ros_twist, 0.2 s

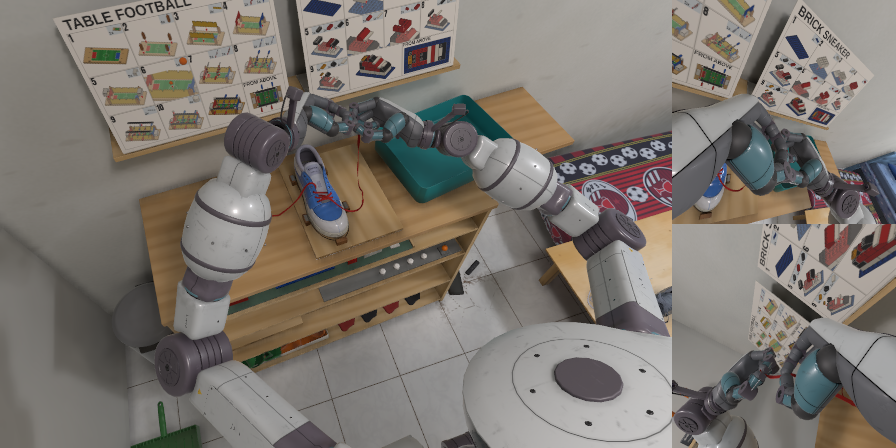R 787 -7 1173, -20 97 14, 98 20 3, 0, tips 24 49 133, 28 64 135, 9 56 79. L 781 -1 1203, -12 -90 -43, -98 3 21, 0, tips 25 -49 133, 28 -65 136, 8 -55 79. Base. Camera 176 271 1826, 51 -20 -84, -37 -93 0

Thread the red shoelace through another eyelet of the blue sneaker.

right_twist: {linear: {x: -0.002, y: -0.010, z: 0.009}, angular: {x: -0.66, y: -0.11, z: 0.12}}
right_gripper: {position: 0.000}
right_thumb: {thumb_x: 0.000, thumb_y: 0.000, thumb_z: 0.000}
right_index: {index_x: 0.000, index_y: 0.000, index_z: 0.000}
right_middle: {middle_x: 0.000, middle_y: 0.000, middle_z: 0.000}
left_twist: {linear: {x: 0.009, y: -0.001, z: 0.001}, angular: {x: 0.48, y: 1.02, z: -0.23}}
left_gripper: {position: 0.000}
left_thumb: {thumb_x: 0.000, thumb_y: 0.000, thumb_z: 0.000}
left_index: {index_x: 0.000, index_y: 0.000, index_z: 0.000}
left_middle: {middle_x: 0.000, middle_y: 0.000, middle_z: 0.000}
cmd_vel: {linear: {x: 0.000, y: 0.000}, angular: {z: 0.00}}
